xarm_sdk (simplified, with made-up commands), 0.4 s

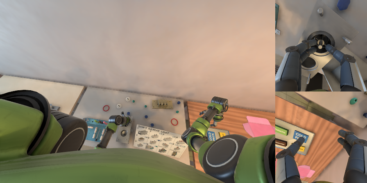R 395 -552 197, 0 0 -100, 87 50 0, 90, tips 0 -55 146, 12 53 147, -12 53 147. L 263 152 97, -1 7 -100, 46 -88 -6, 23, tips 0 21 146, 12 -20 146, -12 -20 146. Base. Camera 98 10 1022, 50 8 -86, 16 -99 0
right.set_servo_cartesian([395.1, -552.5, 196.5, 179.8, -0.1, 119.9])
right.set_gripper_position(610)
right.move_thumb(0.0, -54.5, 145.9)
right.move_index(11.5, 53.1, 146.5)
right.move_middle(-11.5, 53.1, 146.5)
left.set_servo_cartesian([262.5, 152.3, 97.2, -176.4, -1.2, 27.5])
left.set_gripper_position(157)
left.move_thumb(0.0, 20.6, 145.7)
left.move_index(11.5, -20.2, 146.4)
left.move_middle(-11.5, -19.6, 146.3)
base.move(0.0, 0.0, 0.0)

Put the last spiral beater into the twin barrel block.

right.set_servo_cartesian([395.0, -552.6, 196.6, 179.7, -0.1, 119.9])
right.move_thumb(0.0, -54.8, 145.9)
right.move_index(11.5, 52.8, 147.1)
right.move_middle(-11.5, 52.8, 147.1)
left.set_servo_cartesian([270.0, 177.7, 134.6, -172.3, 3.4, 30.6])
left.set_gripper_position(178)
left.move_thumb(0.0, 22.5, 145.6)
left.move_index(11.5, -20.8, 146.9)
left.move_middle(-11.5, -21.6, 146.3)
base.move(0.1, 0.0, 0.0)
